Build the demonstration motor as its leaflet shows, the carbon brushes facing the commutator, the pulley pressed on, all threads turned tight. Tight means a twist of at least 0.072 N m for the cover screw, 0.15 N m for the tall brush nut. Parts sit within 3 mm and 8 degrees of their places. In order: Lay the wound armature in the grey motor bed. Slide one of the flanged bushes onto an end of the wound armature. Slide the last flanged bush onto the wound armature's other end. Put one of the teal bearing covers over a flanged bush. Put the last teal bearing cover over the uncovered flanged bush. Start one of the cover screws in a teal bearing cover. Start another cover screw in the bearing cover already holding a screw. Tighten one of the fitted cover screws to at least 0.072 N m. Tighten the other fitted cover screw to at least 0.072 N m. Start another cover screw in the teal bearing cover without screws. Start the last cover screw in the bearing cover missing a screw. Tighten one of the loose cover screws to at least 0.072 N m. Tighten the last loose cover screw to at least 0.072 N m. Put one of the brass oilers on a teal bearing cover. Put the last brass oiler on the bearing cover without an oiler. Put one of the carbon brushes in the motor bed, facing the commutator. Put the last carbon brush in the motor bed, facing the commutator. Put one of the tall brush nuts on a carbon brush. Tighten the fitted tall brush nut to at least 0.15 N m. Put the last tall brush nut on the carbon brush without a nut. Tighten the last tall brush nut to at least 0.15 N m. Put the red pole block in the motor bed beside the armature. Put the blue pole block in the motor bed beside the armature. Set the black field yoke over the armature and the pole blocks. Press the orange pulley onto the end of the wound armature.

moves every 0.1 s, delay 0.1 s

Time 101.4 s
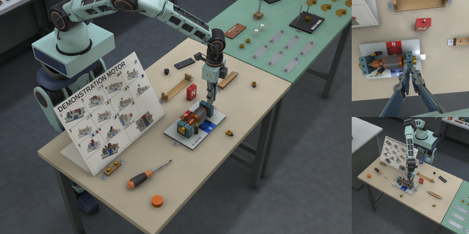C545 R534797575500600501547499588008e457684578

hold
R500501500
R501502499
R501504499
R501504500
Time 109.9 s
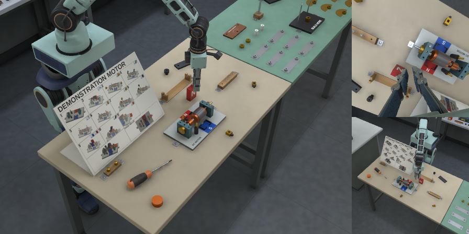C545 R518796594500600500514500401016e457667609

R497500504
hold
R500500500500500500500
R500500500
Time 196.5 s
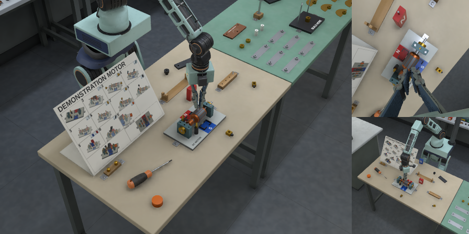C545 R518793561500600501597500522008e465667601

R483507469499487500500
R490514481499492500500
R496512492
R499505498
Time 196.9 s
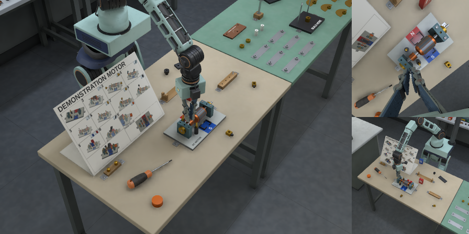C545 R511795546500600501591500542008e459672593

R500501500500500500500
hold
hold
hold
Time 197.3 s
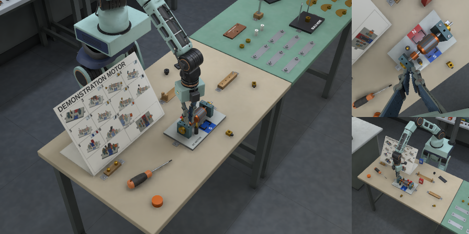C545 R510797545500600500591500543008e459673592

hold
R501502500
R501504500
R501505500
R500505500
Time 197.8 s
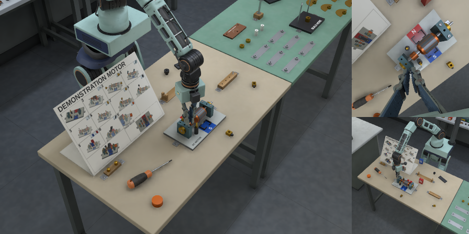C545 R511798545500600501591500542008e460674592

R499505500
R500505500
R500505500
R500505500
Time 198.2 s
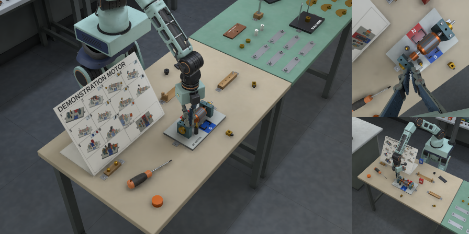C545 R511800545500600501591500542008e460675591

R500505500
R500504500
R500504500
R500505500
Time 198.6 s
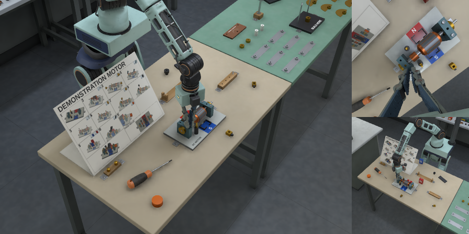C545 R511802545500600501591500542008e461676590

R500505500
R500505500
R500503500
R500500500
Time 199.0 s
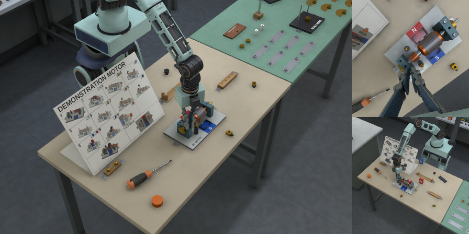C545 R511804545500600500591500542008e461677590

hold
hold
hold
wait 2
R500499500500511500500
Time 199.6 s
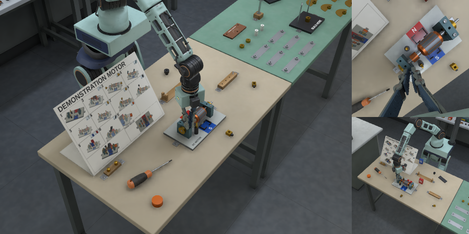C545 R511804545500600500591500542008e461677590

R500499500500525500500
R500499500500540500500
R500499500500551500500
R500499500500556500500
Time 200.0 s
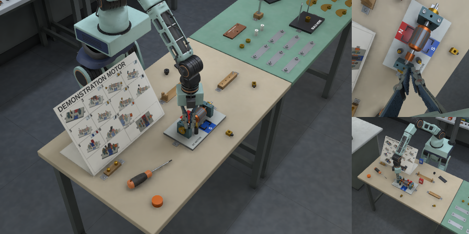C545 R511804545500600501600500498008e464676592

R500499500500558500500
R500499500500557501500
R500499500500557501500
R500499500500557500500
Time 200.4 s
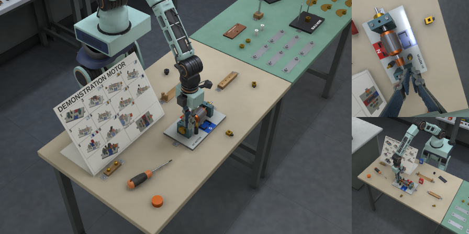C545 R510804545500600501562500421008e470675596

R500499500500557500500e519501514
R500499500500558501500
R500499500500557501500
R500499500500557501500
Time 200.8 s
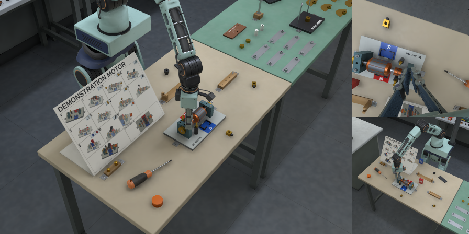C545 R510804545500600501467501405008e480676603

R500499500500557500500
R500499500500557500500
R500499500500558500500
R500499500500557500500
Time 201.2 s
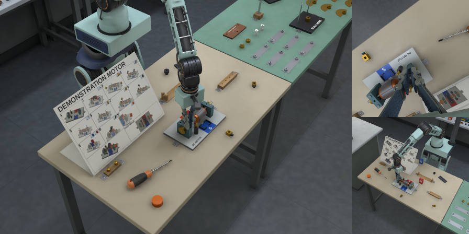C545 R510804545501600501411501455008e485677607

R500499500500557500500
R500499500500558501500
R500499500500557501500e518510513
R500499500500557500500
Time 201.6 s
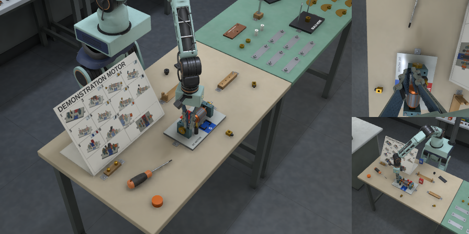C545 R510804545500600501408500540008e491680612

R500499500500557500500
R500499500500557500500
R500499500500557500500
R500499500500558501500e515513512
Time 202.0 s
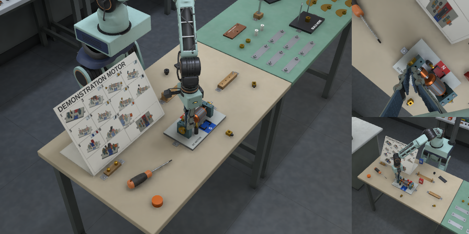C545 R510804545501600501472500596008e498684616

R500499500500558501500
R500499500500558500500
R500499500500554500500
R500499500500533500500e508509507
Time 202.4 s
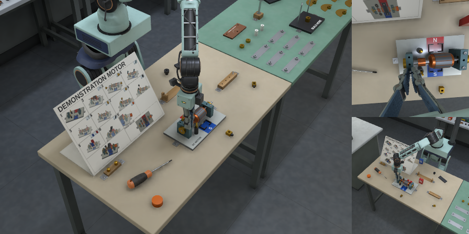C545 R510804545501600501556499583008e503690620

R500499500500512500500
hold
hold
R501499500500500500510
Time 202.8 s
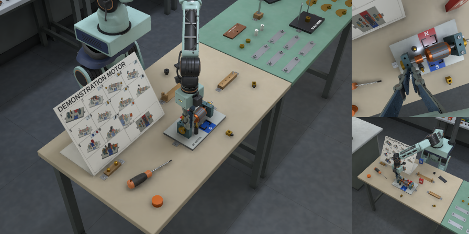C545 R510804545501600501571499571008e505692622

R501499500500500500508
hold
hold
R499499501500499500500
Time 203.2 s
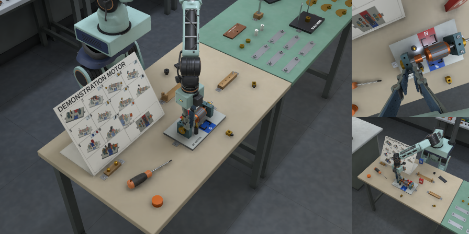C545 R511804545501600501571499571016e505692622

R500489502500496500500
R503480506500492500500
R510481520500482501500
R518487534500472501500
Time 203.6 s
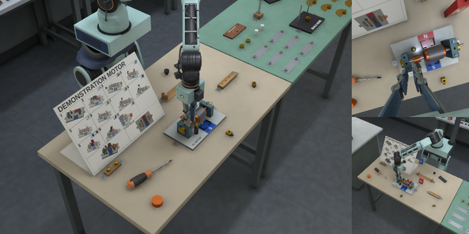C545 R511798547501600500564499577016e504689624

R525495544500462500500
R527501548500454500500
R526504548500450500500
R525504545500449500500
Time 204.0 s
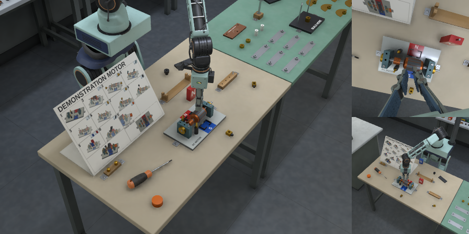C545 R522796567500600500507500600016e503679636

R524503543500449500500e495488519
R523503541500449501500
R521504540500450501500
R521503538501450500500
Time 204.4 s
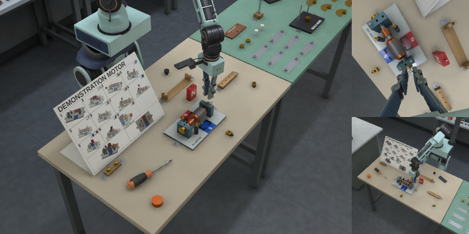C545 R533798586500600500435500576016e500673645

R522503538501450500500
R522503539501451500500
R522503540500450500500
R521503539500450500500
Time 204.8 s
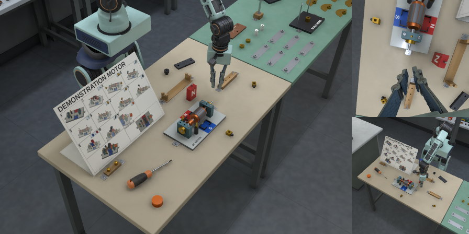C545 R542799603500600500400500509016e498670648

R523504541501450500500
R525504543501450500500
R526504547500450500500
R527504549500451499500e506505512
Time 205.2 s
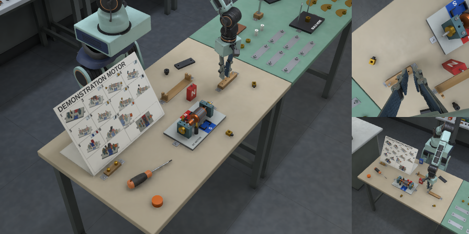C545 R552801621499600500422499437016e498669651

R525505546501457500500e508508512
R522507540501466500500
R516513529500476500500
R508517516500486499500
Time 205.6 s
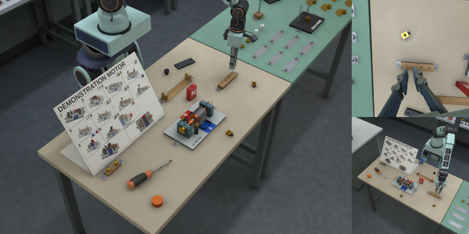C545 R563804640499600500472500404016e501673656

R504512507501494499500
R501505501
hold
R499500500500500500500
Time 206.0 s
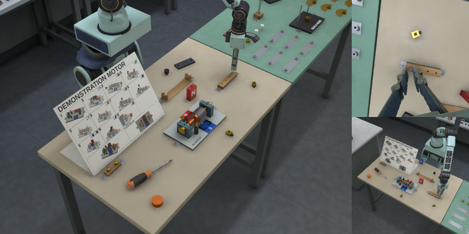C545 R564808643500600500480500402016e504676657

hold
R500500500
R500502500
R500508499
R500514499
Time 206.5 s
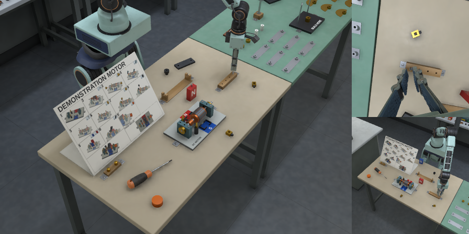C545 R564809643500600500481500402016e504677657

R500515499
R500512500
R500506500
hold
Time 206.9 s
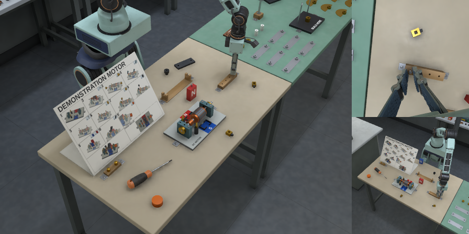C545 R564815643499600500481500402016e507680656

hold
R500500500500500500484
R500500500
hold
hold
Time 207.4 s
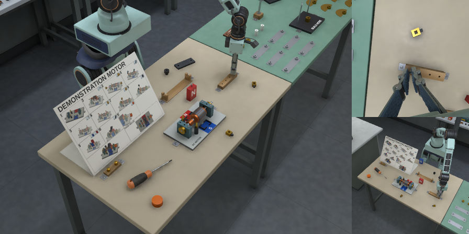C545 R564815643499600500481500402009e507680656

R500498500
R500489499
R498478498500498500500
R493470490500492500500
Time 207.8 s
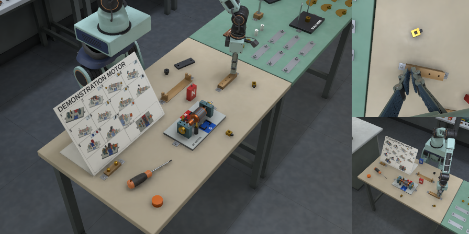C545 R564813643500600500481500402008e506679656

R486467479500485500500
R477475467500479501500
R470484457500473501500
R467491451500469501500
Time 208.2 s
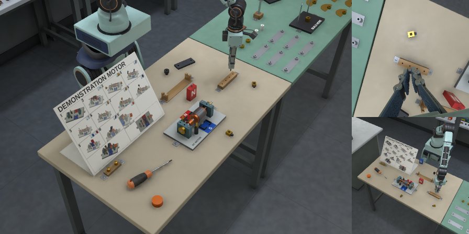C545 R558800634500600500501500400008e498669650

R466494451501467500500
R466496451500465500500
R467496451500463501500
R467495451500462501500
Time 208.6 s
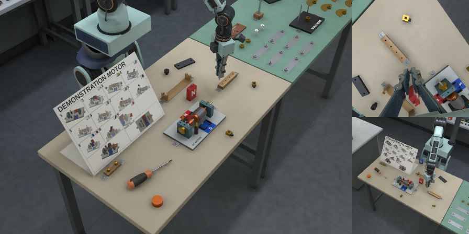C545 R544797613500600500549500413008e488663634

R467495452500462500500e475495470
R466496452500461500500
R467496452500462500500
R468495452500464500500
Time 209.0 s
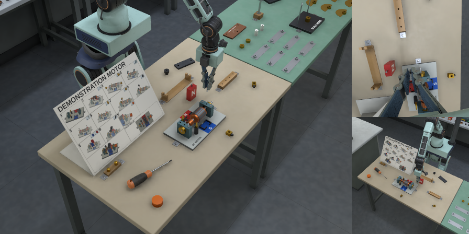C545 R529795591500600501589500455008e476661619

R467495452499465500500
R466496451499467500500
R467496452500469500500
R470497456500475500500
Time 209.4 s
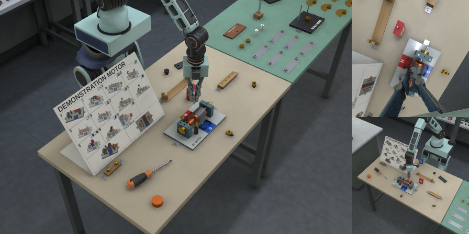C545 R512793567500600500599500512008e461663604

R474500462500481500500
R482508474499486500500
R490514485499491500500
R496511493
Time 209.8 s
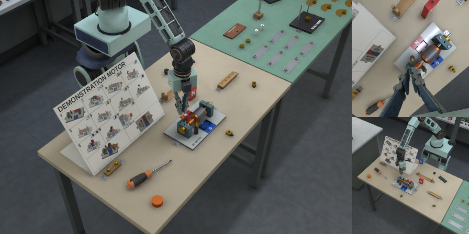C545 R502795553500600501592500539008e454667596

R499505498
hold
hold
hold
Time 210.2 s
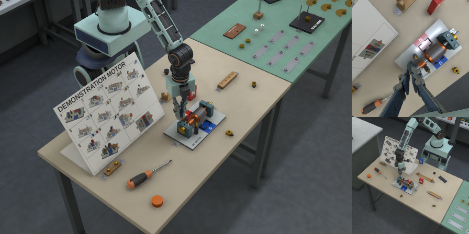C545 R502797552500600500592500540008e455667596

R500501500
R501503500
R501505500
R501505500
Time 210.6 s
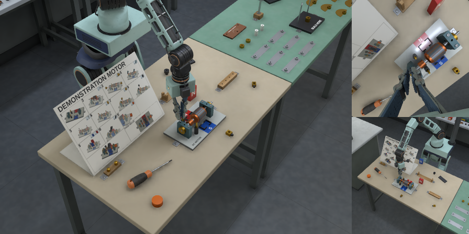C545 R502797552500600500592500540008e455668595

R501505500
R500505500
R500505500
R500505501
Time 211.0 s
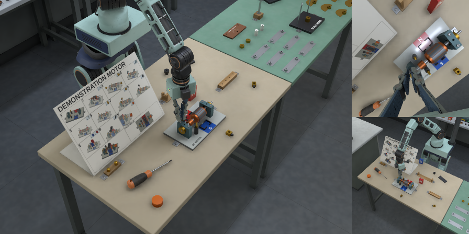C545 R502800552500600500592500540008e456669594

R500504500
R499504500
R500505500
R500505500
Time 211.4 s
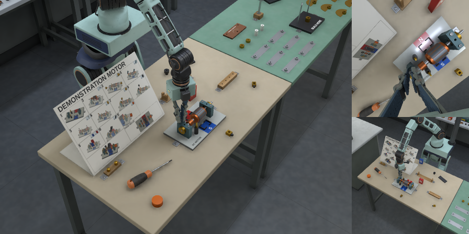C545 R502802552500600500592500540008e456670594

R500505500
R500505500
R500505500
R500500500
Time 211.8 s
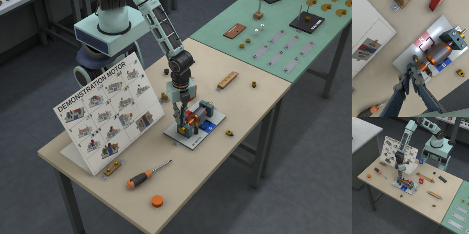C545 R502804552500600500592500540008e457671593

hold
hold
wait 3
R500500500500502500500
R501500500501511500500
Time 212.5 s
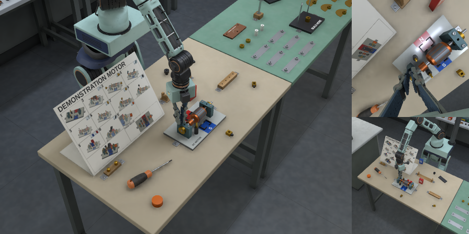C545 R502804552500600500592500540008e457671593

R501500500501524500500
R501500501500539500500
R501500501500551501500
R501500501500555501500
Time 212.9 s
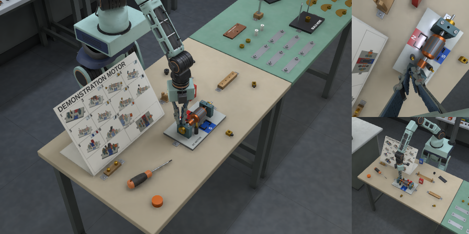C545 R502804552500600501600500504008e460671595

R501500501500558500500
R501500501500558500500
R501500500500557501500
R501500501500557501500
